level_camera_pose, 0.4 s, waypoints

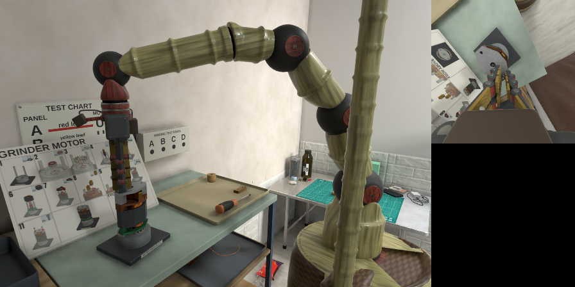R -237 249 634, 0 100 0, 36 0 -93, 8. Camera 440, 0 22 97, 100 0 0
R441562408500600500536500407008

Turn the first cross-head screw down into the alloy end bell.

R441562408500600500538500407023
